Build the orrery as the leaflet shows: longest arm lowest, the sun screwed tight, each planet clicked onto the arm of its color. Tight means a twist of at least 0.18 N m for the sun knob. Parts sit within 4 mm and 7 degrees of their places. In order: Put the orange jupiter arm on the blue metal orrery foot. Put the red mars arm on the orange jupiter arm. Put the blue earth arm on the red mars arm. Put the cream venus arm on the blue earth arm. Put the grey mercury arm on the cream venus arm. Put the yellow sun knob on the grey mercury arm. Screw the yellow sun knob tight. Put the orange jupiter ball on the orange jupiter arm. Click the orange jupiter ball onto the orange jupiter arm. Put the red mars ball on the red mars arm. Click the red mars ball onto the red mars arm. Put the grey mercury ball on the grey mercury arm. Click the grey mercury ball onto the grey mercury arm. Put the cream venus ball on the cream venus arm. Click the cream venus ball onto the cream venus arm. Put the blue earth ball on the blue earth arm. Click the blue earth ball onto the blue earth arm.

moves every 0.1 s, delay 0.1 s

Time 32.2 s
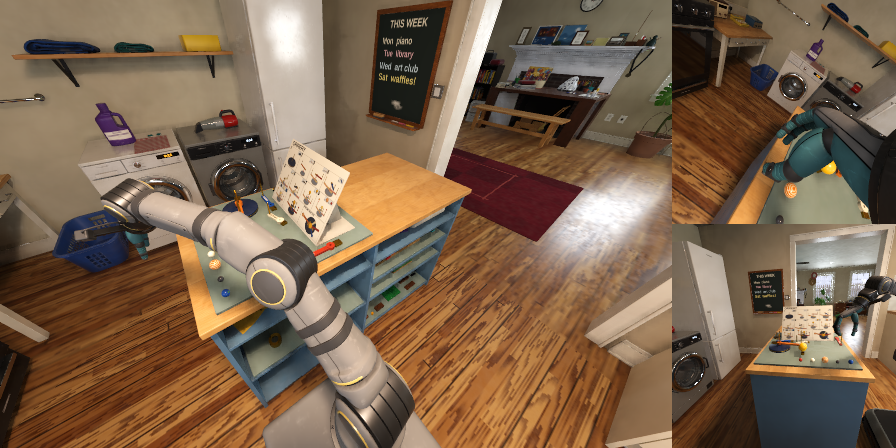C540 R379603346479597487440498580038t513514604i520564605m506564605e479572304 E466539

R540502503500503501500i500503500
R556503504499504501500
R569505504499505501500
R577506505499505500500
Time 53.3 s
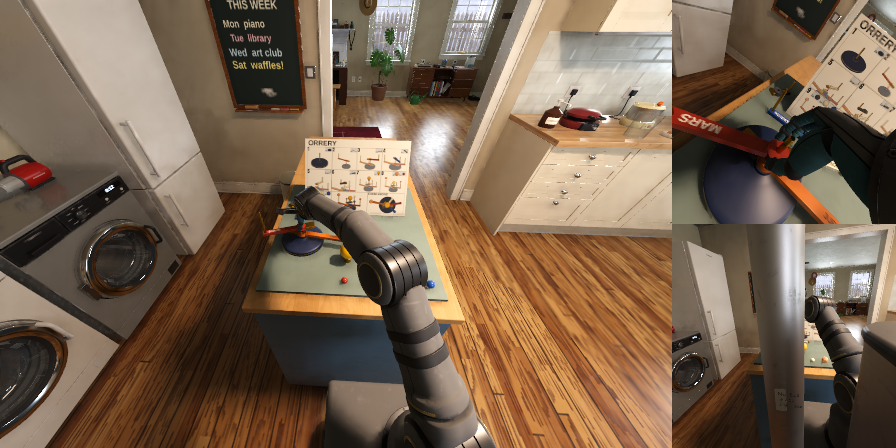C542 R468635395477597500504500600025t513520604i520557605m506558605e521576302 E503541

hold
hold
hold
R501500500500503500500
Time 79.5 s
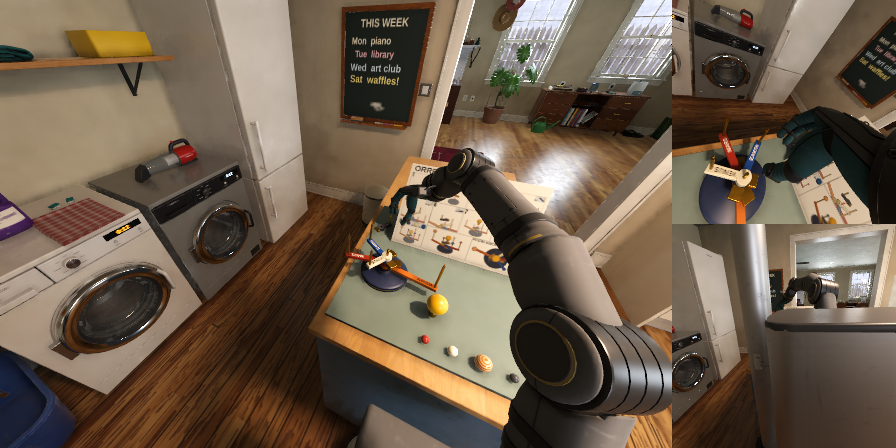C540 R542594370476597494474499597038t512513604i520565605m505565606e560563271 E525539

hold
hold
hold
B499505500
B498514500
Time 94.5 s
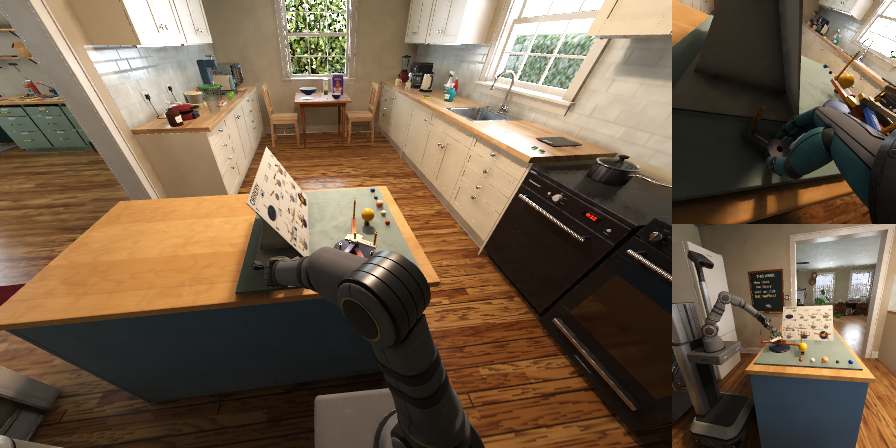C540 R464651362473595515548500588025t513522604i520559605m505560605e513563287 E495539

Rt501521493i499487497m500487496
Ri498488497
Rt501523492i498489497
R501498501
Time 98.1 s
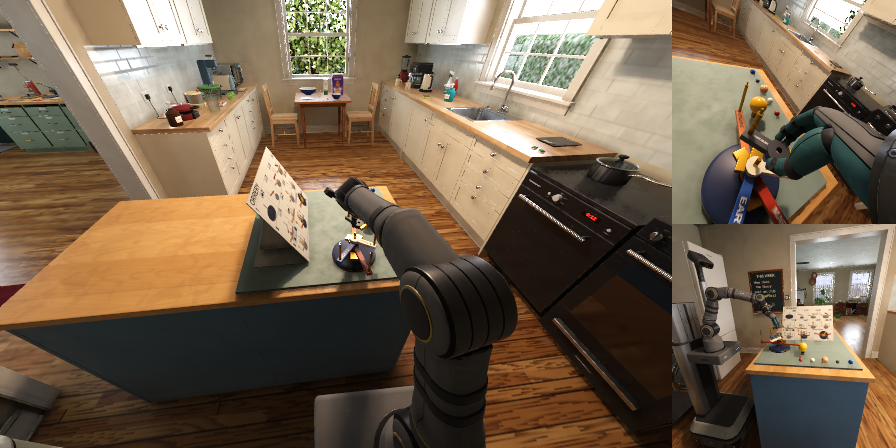C540 R516615386482596521575499566025t512521604i520558605m505559605e528557283 E495539

R496523505
R499523502
R500523501500500500500
R501524500
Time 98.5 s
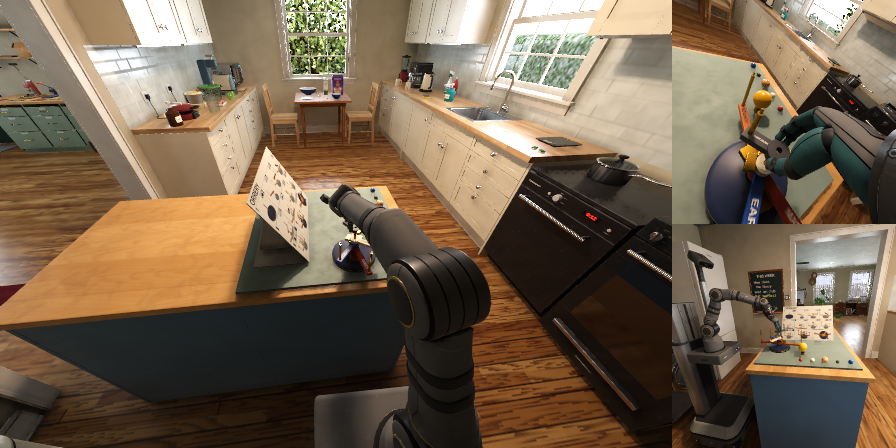C540 R515621387484596521576499565025t512521604i520558605m505559605e527558286 E495539

R500524500
R501518500
R500511500
hold
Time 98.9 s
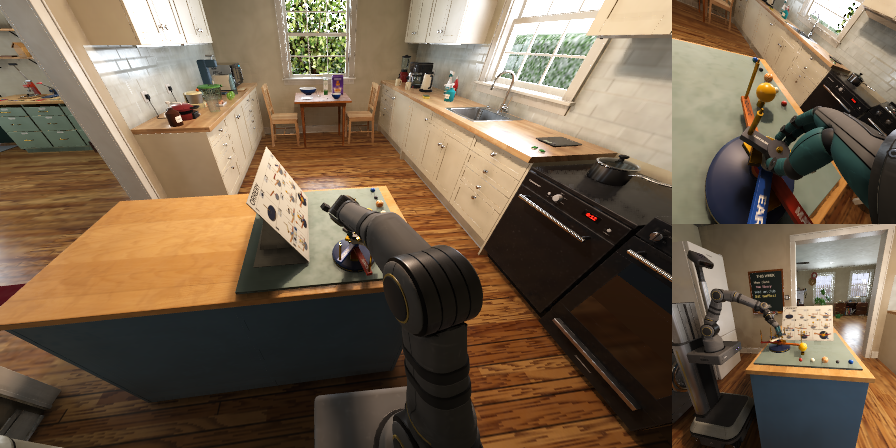C540 R515628387484596521576499565025t512521604i520558605m505559605e526559287 E495539

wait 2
Rt502519495i499491498m500490497
Rt501507499i500497499m500496499
Rt500499500i500501500m500501500
Rt500499500i500501500m500501500
Rt500498500i500502500m500502500
R501500500t500498500i500502500m500502500
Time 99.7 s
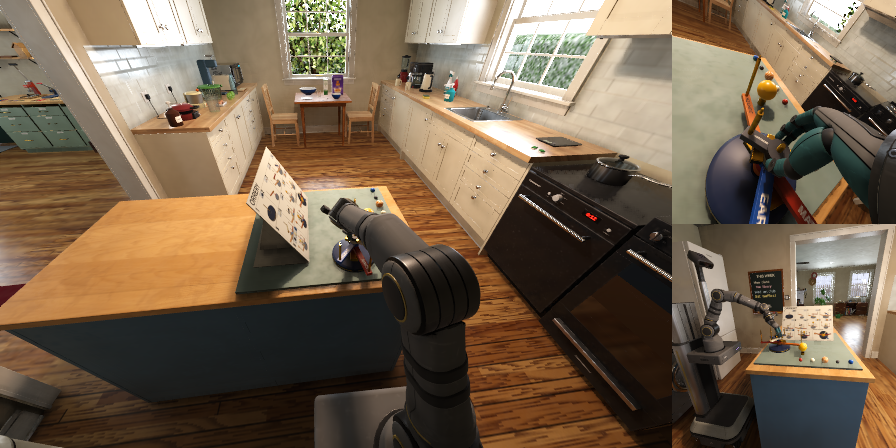C540 R515629387484596521576499565029t512519604i520560605m506561606e526559287 E495539

R502495499t500494500i500505500m500505500
R503488498t500495500m500504499
R504477497i500502500m500502499
R505467496m500499500
R504458496m500499500
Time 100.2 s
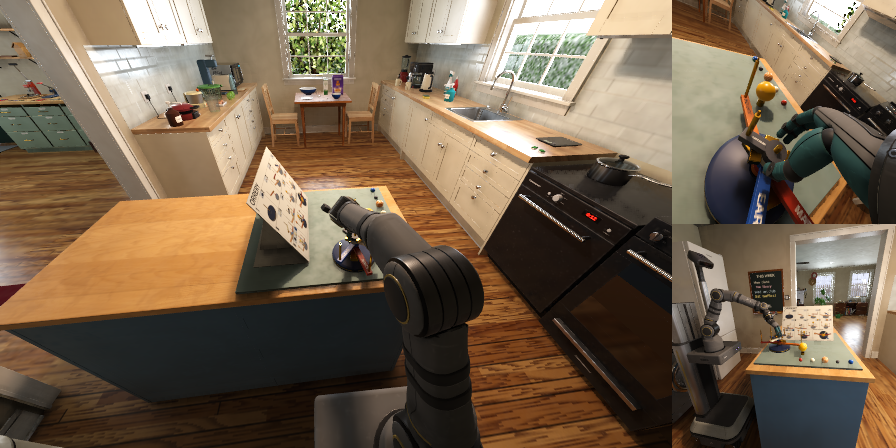C540 R515626387484596521576499565039t512514605i520565605m506566605e527558285 E495539

R503453497t501500500
R502456498
R502464499
R501477500
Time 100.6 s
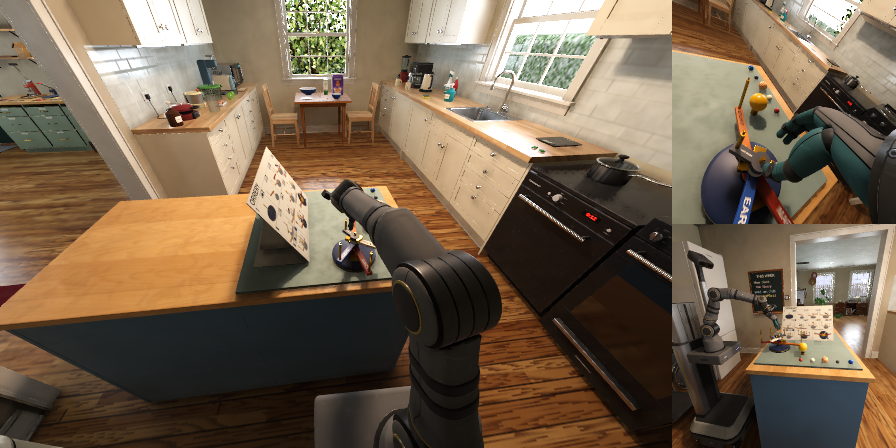C540 R516614386484596521576499565038t513514605i520565605m506565605e528557283 E495539

R501487500
hold
hold
hold
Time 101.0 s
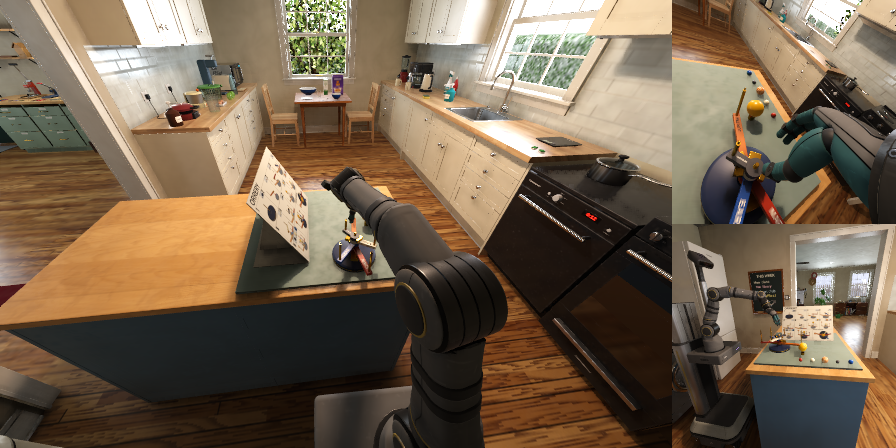C540 R516609385484596521576499565038t513514605i520565605m506565605e528557282 E495539

hold
B501500500
B509500501
B524499504
B541498506
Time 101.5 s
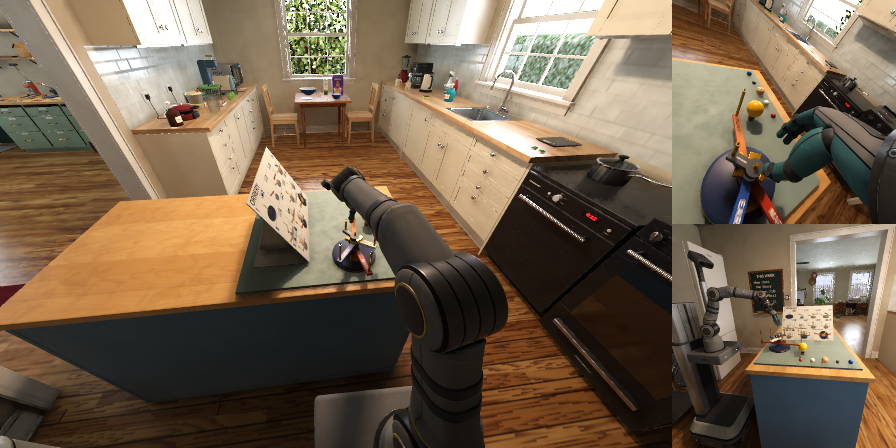C540 R516608386484596521576499565038t513514605i520565605m506565605e528557283 E495539

B552497508
B556497508
B552498508
B542499506
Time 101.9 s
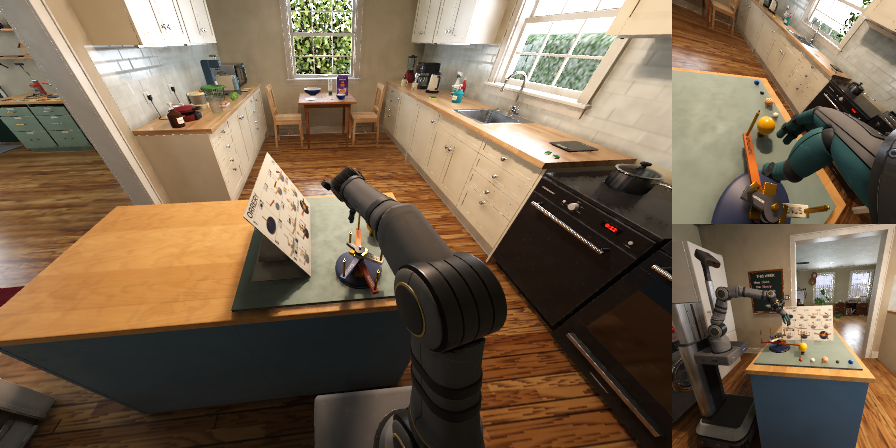C540 R516609385484596521576499565038t513514605i520565605m506565605e528557282 E495539

B526499504
hold
hold
hold
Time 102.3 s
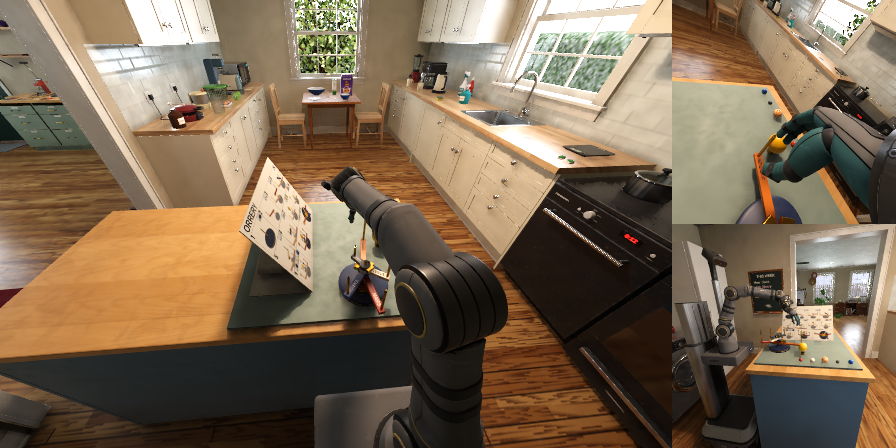C540 R516609385484596521576499565038t513514605i520565605m506565605e528557281 E495539

hold
hold
hold
hold
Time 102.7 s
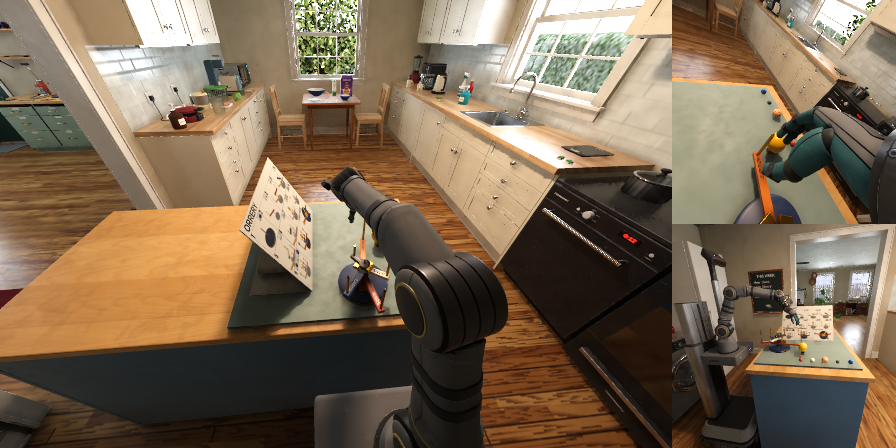C540 R516608385484596521576499565038t513514605i520565605m506565605e528557282 E495539

R507502503498498500500t500495500i500505500m500505500
R514505505496495499500t500490500i500511500m500511500
R525510510493491498500t500488500i500513500m500513500
R535514514490487497500t500491500m500509500
R543517517487484496500
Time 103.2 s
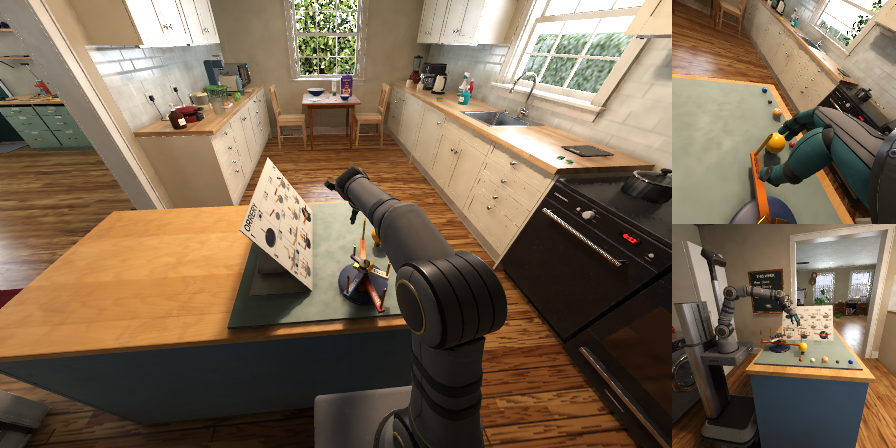C540 R519610386484597517574500568056t513506605i520574605m506574605e529557283 E495539

R549519519486482496500
R551520520485481496500
R551520520485482496500
R544522518487483496500
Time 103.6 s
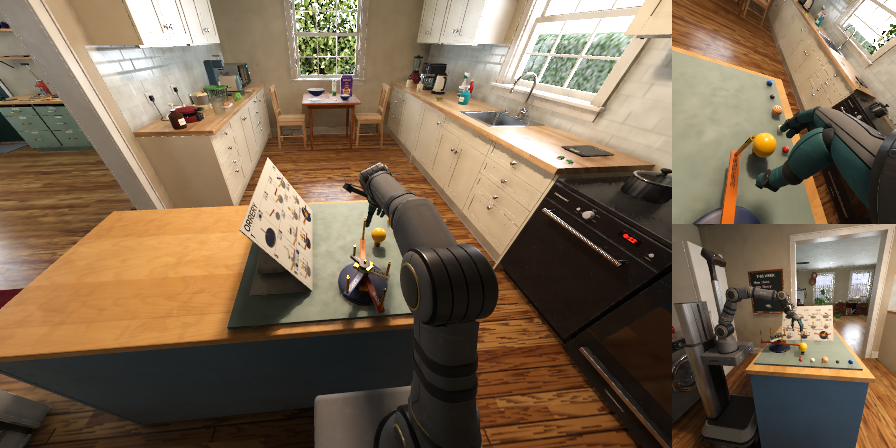C540 R532615391486599501562508578065t513501605i520578605m506578605e532560290 E495539

R534523516489486497500
R521524512493490498500
R510523509
R503517505
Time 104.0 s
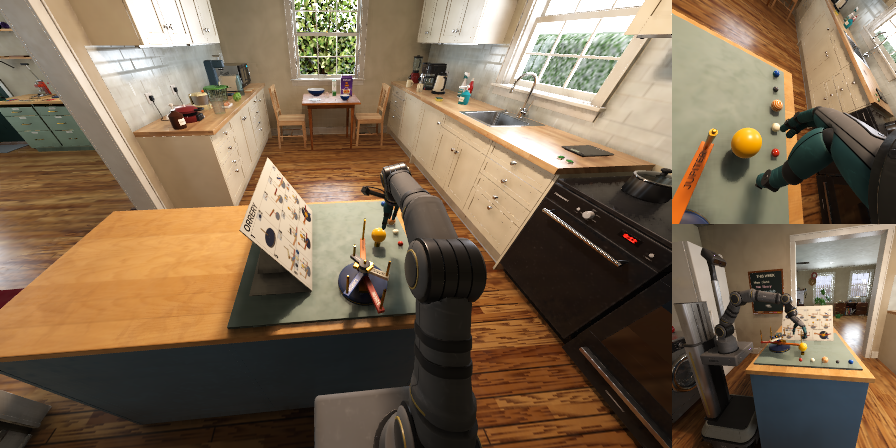C540 R543622396491599486549516586065t513501605i520578605m506578605e537566300 E495539

R501510503
hold
hold
R500500500
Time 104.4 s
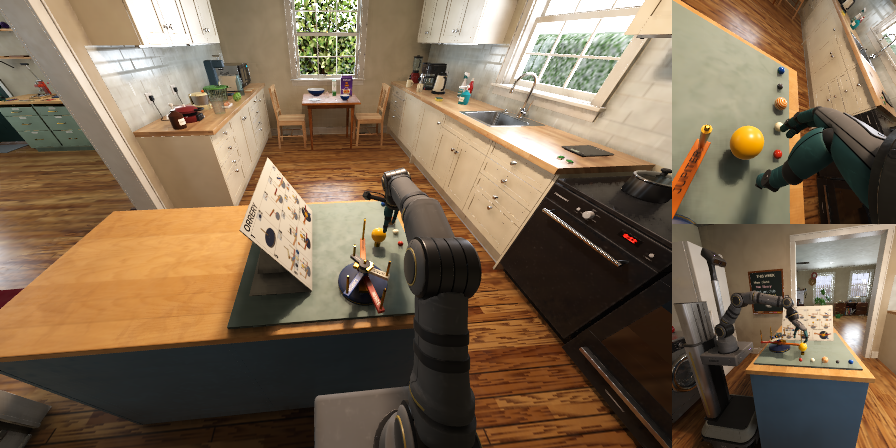C540 R544626397491598485547517586065t513501605i520578605m506578605e537568302 E495539

hold
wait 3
R497506503t500502500i500499500m500499500
R493514506t500509501i500495501m500495500
R488524509t500503500i500498500m500498500
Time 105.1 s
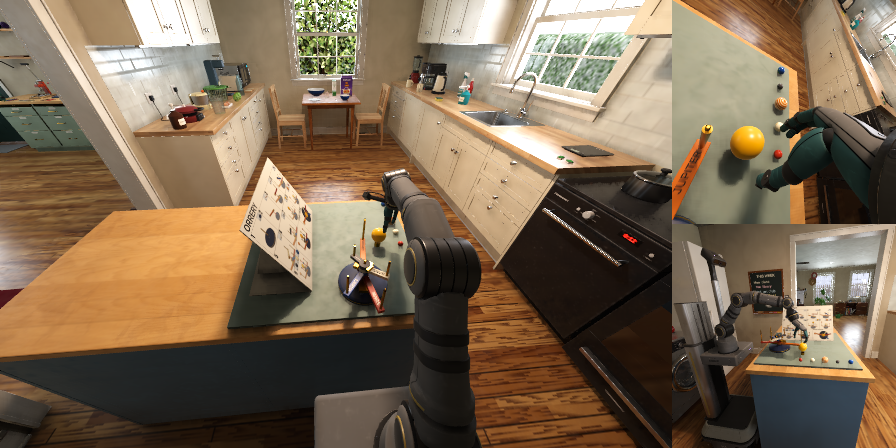C540 R544626397491599485547517586064t513501605i520578605m506578605e537568302 E495539

R486530511t500510500i500495500m500495500
R486529509t500497499i500501499m500501500
R489525507
R493520505
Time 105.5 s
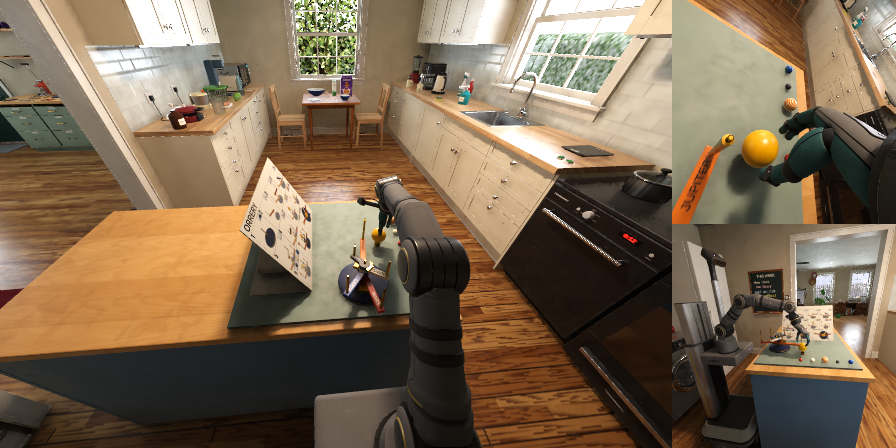C540 R540634400492599485547517586053t513508605i520574605m506574605e536571305 E495539

R496517503t500497500i500501500
R498512502
hold
hold
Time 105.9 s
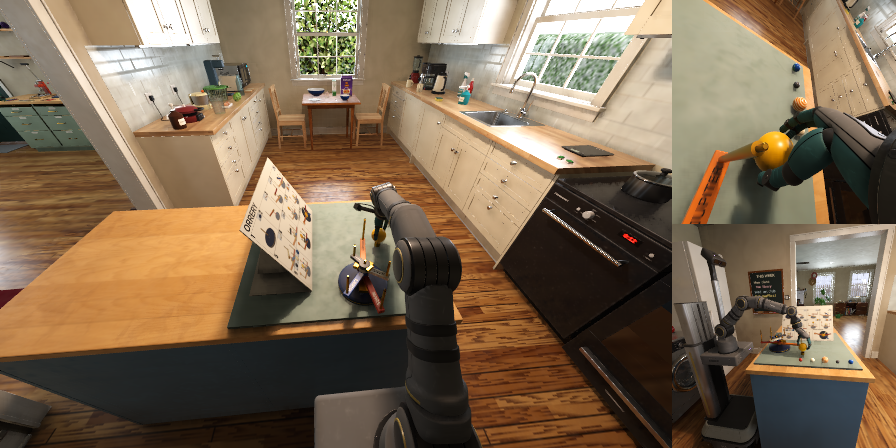C540 R538639401492598485547517586060t513503604i520576605m506576605e535573307 E495539

Rt500503500i500496500m500497500
Rt500509500i500490500m500492500
Rt500505500i500495500m500494500
Rt500507500i500497500m500497500
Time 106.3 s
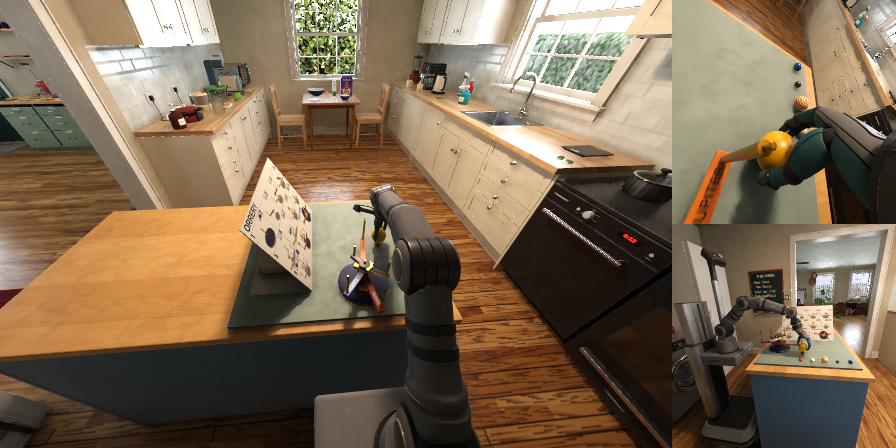C540 R538640401492599485547517586054t513505604i520572605m506573605e535573307 E495539

Rt501514499i499494500m500495499
Rt501522497i499490499m500491498
Ri499489499m499490498
Rt501522496i499487499m499488498
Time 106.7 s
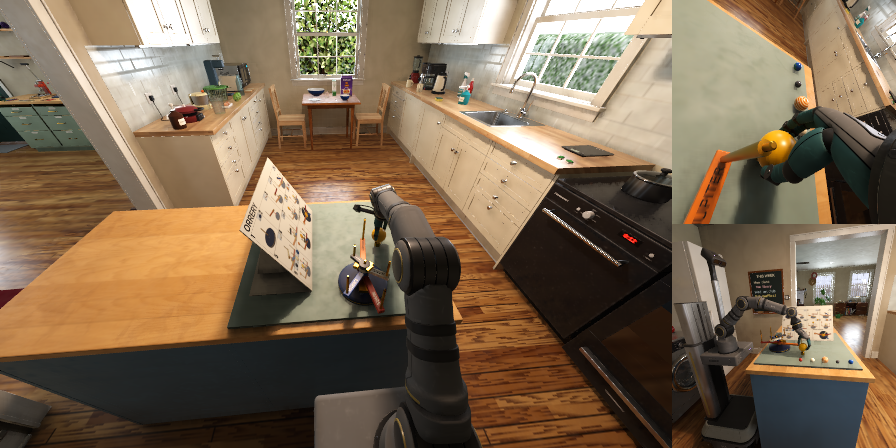C540 R538640401491599485547517586045t513511605i520569605m506569605e535573307 E495539

hold
Rt502523496m500489498
hold
hold
R500492500
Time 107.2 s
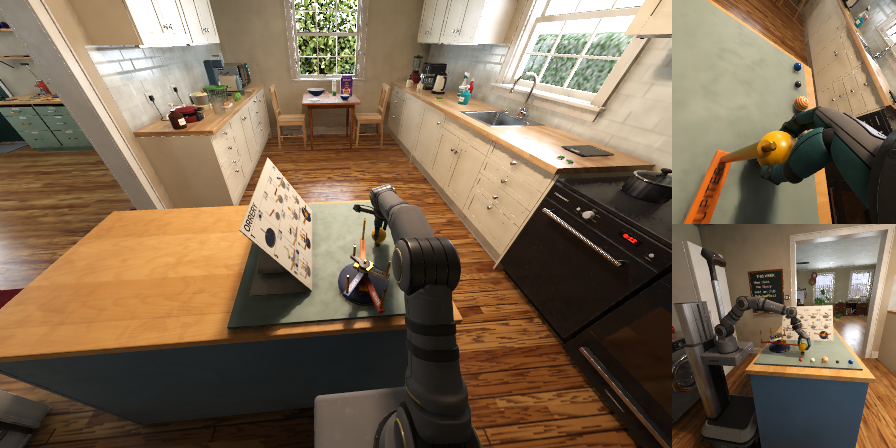C540 R538640401491599485547517586045t513510605i520567606m505568605e535573307 E495539

R500484500
R499476497
R498471492
R495469480500498500500
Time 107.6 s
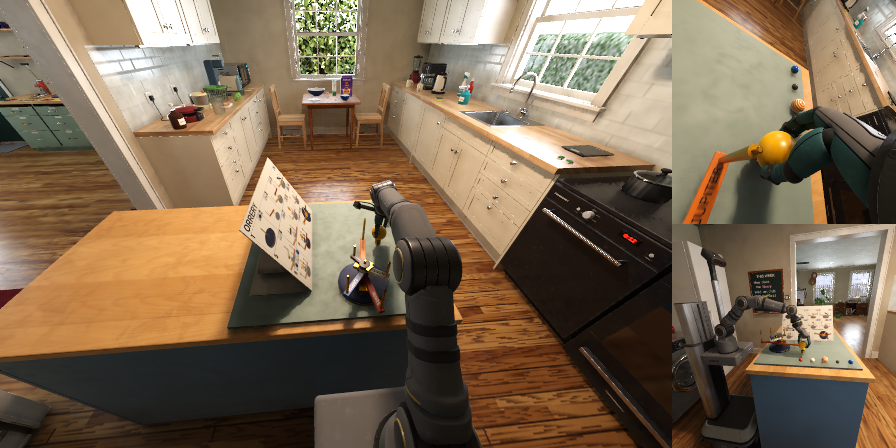C540 R538635400491599485547517586044t513510605i520567606m505568605e535572306 E495539

R491467469499497500500
R487465456499496500500
R485463448499496500500
R483461443500495500500
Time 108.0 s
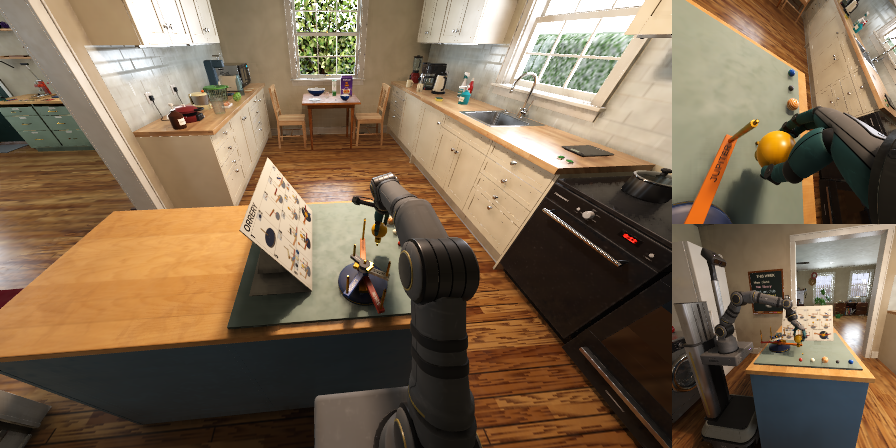C540 R536627392492599485545517588044t513510605i520567606m505568605e534566299 E495539

R483460440500495500500
R482460439500495500500
R483460439499495500500
R483461442499495500500
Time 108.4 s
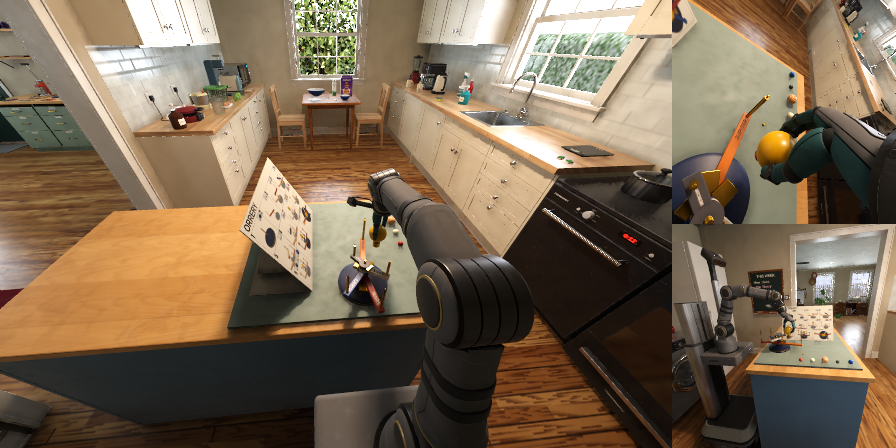C540 R530615375493599485541516590044t513510605i520567606m505568605e534556282 E495539

R484463446499495500500t501523495
R487470455
R490477466499497500500
R494486479
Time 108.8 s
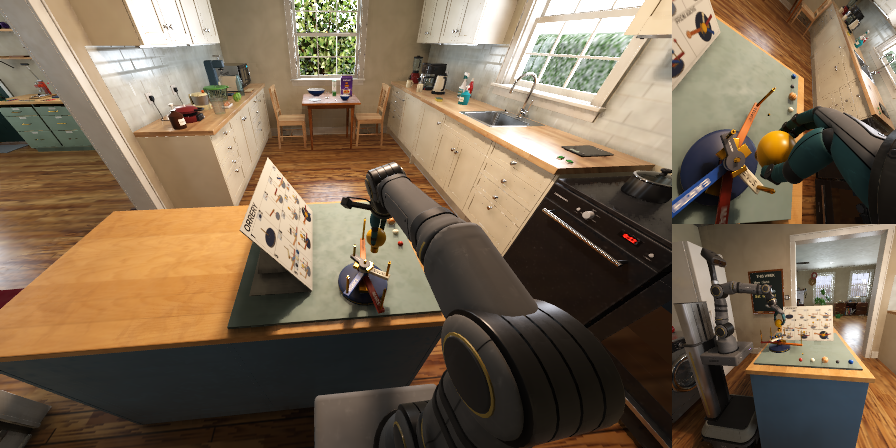C540 R526605359494599485536516592044t513510604i520567606m505568605e535553265 E495539

hold
hold
R500498499499500500500
hold
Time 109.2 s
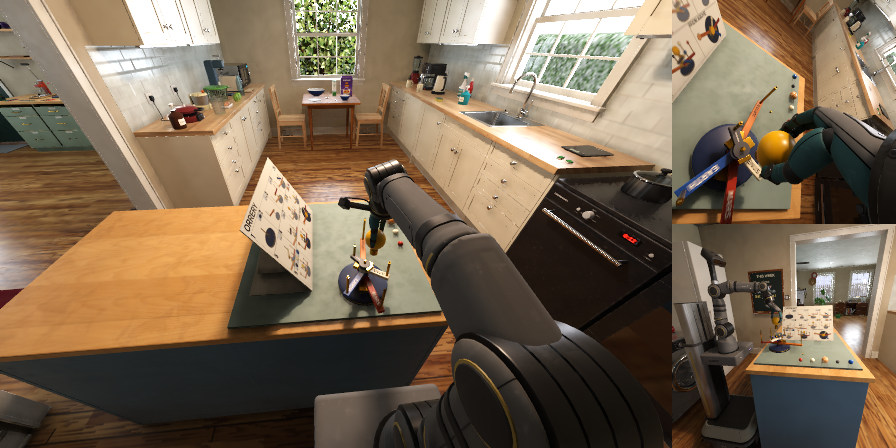C540 R525602355494599484535517592044t513511604i520567606m505568605e535552260 E495539

hold
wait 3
R496505503
R491511506
R487517507
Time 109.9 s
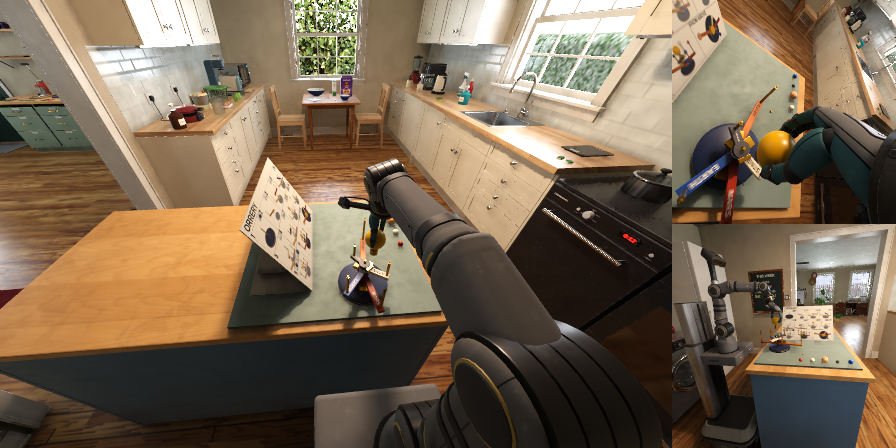C540 R524602355494598484536517592044t513511604i520567606m505568605e535552261 E495539

R487519507
R491519505
R495517504
R498516502
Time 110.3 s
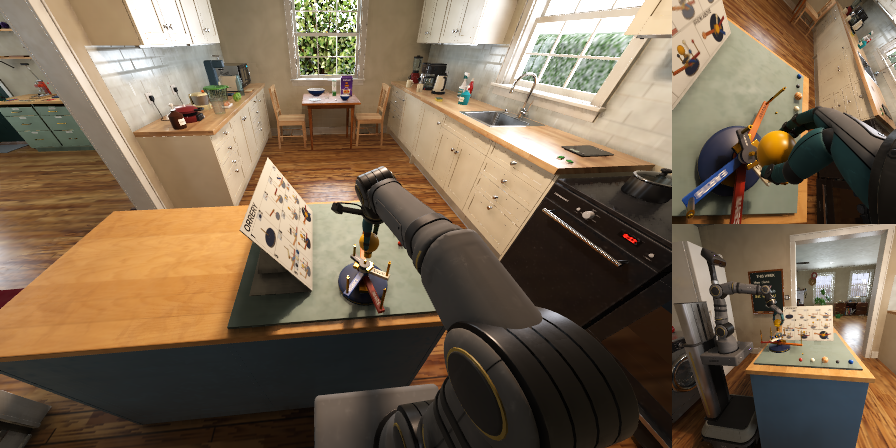C540 R521607357494598484535517592044t513511604i520567606m505568605e535553263 E495539

R499515501
R500514501t500523496i499488498m501490498
R500513501
hold
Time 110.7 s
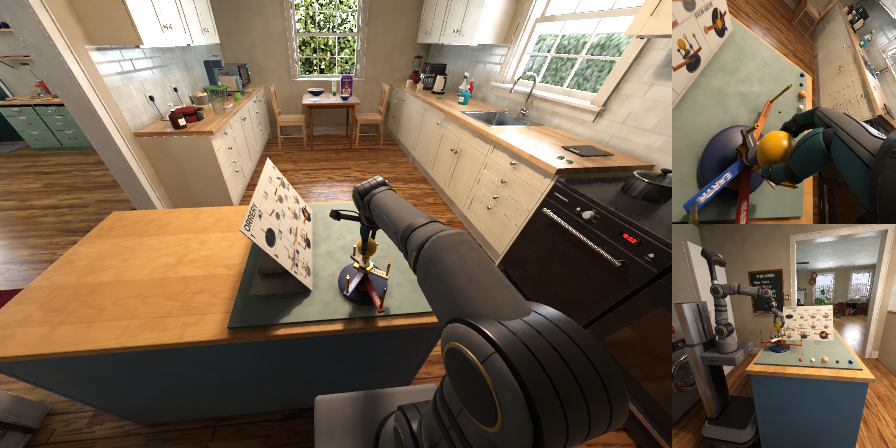C540 R520613357494598484535517592044t512510604i520567606m505568605e534553264 E495539

hold
R500502500
hold
hold
hold
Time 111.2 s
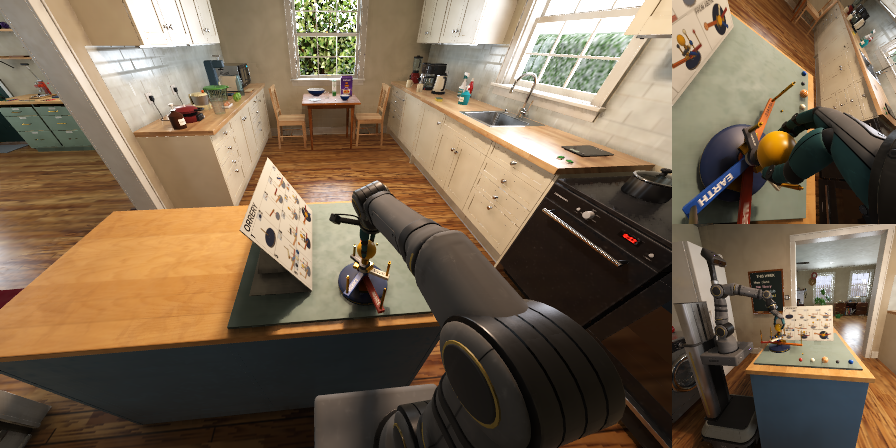C540 R520614357494598484536517592044t511510604i521567605m506568605e534553264 E495539

R502500501500511500500t503519497i498491498m500492498
R503500501500524500500t503516498i498492499m500493499
R503500500500544500500t503515498i498493499m500494499
R504500499500560500500t503514498
R503500499500571500500t502516498i499492499m500493499
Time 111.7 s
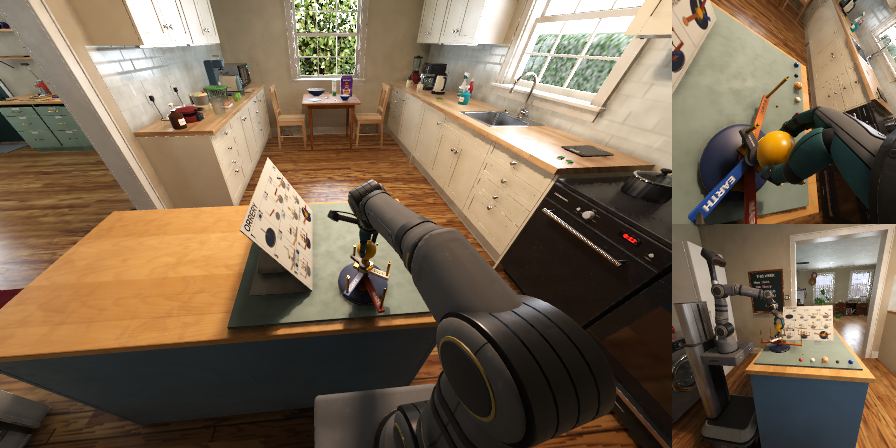C540 R520614357490598485557518580045t512510604i520568605m506568605e533553268 E495539

R503500498501576499500t501518497i499490499m499492498
R502500498501579499500t501520497i499489499m499491498
R502500497500579499500
R501500497500580499500
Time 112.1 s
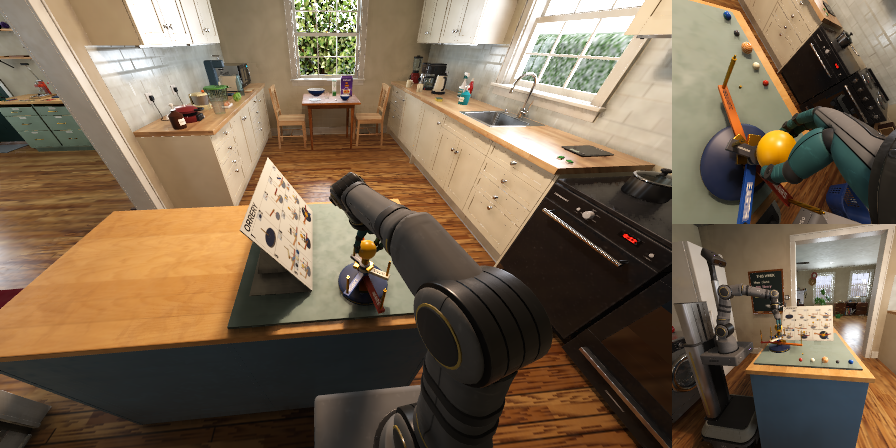C540 R521614357482598495594518528045t513510604i520568605m505568605e531555276 E495539

R500500496500579499500
R500500496499579499500
R499500497499577499500
R499500497499568500500
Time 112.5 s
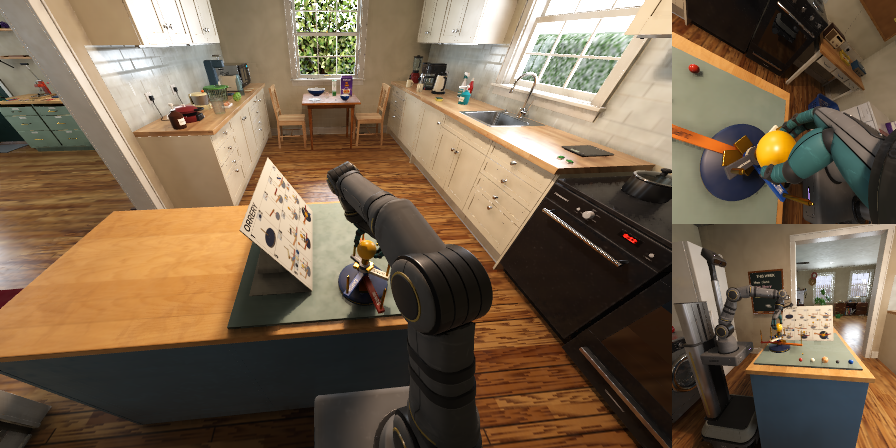C540 R521614357484598510585518450045t514510604i520567605m505568605e528560288 E495539

R499500498499555500500t500515498i499493499m500494499
R499500498499536500500t500505500i500498500m500498500
R499500499499520500500t500499500i500501500m500501500
Rt500499500i500502500m500502500
